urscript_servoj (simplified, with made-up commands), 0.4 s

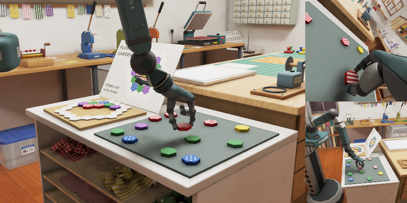R joints 8 58 109 -28 -9, 605 -64 61, 6 -11 -99, 100 -1 6, 24, tips 15 19 125, 15 72 126, 6 44 65. Torso joints 748. Base. Camera 137 -961 399, 36 90 -25, 92 -38 -1
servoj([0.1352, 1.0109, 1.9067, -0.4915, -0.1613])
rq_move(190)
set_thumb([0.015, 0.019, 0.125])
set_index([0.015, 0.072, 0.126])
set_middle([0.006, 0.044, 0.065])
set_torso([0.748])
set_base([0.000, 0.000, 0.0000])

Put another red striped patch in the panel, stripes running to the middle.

servoj([-0.0598, 0.9989, 1.9995, -0.6056, -0.1535])
rq_move(230)
set_thumb([0.016, 0.027, 0.124])
set_index([0.016, 0.064, 0.124])
set_base([0.000, 0.000, -0.0002])
